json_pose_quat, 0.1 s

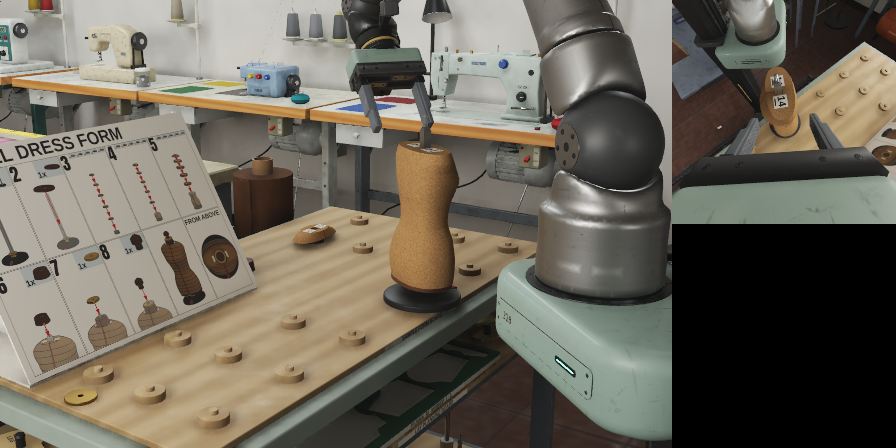R 152 -388 269, -5 68 -73, 100 8 0, 72. Base. Camera 580 881 492, -24 -93 -27, -97 25 -1
{"arm": {"position": [0.152, -0.388, 0.269], "rotation": [0.268, -0.630, -0.685, -0.249], "gripper": 0.072}, "base": [0.000, 0.000, 0.000]}

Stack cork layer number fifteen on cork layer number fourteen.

{"arm": {"position": [0.161, -0.441, 0.250], "rotation": [0.225, -0.692, -0.641, -0.246], "gripper": 0.067}}
